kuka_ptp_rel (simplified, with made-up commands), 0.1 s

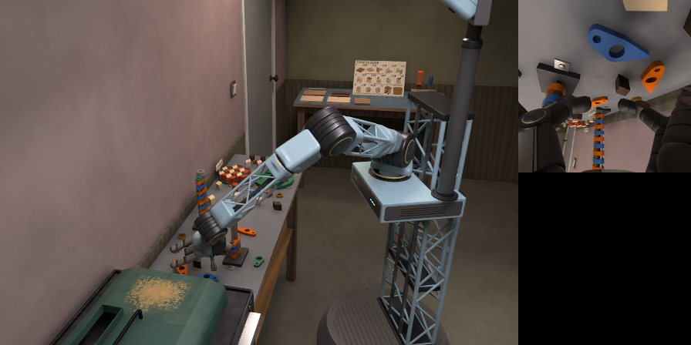R joints -47 63 -36 85 -6 50 24, 779 153 66, 9 -60 -79, 99 11 3, 41, tips 0 -33 158, 30 125 157, 0 31 160, -30 122 160. Torso joints 557. Base. Camera 708 1483 1017, -8 -90 -43, -99 10 -2

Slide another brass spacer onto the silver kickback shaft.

PTP_REL {A1 3.02, A2 -1.67, A3 2.45, A4 1.61, A5 -1.34, A6 -5.39, A7 -5.81}
